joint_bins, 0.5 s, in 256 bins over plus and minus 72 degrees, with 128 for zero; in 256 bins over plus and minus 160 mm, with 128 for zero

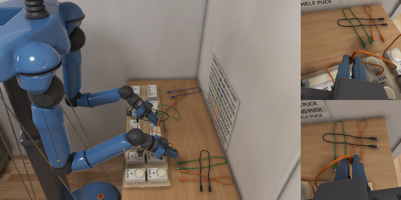R joints -9 -9 122 -1 -62 1, 538 -144 181, 78 11 -62, 15 -99 0, 10. L joints -15 -16 128 10 -62 -13, 473 76 179, 70 -35 -63, -45 -89 -1, 9. Torso joints 788. Base. Camera 387 -907 1059, 4 80 -60, 100 -5 1

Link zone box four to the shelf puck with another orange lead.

124 102 125 127 154 131 1 114 100 122 123 160 134 1 128 128 128 128
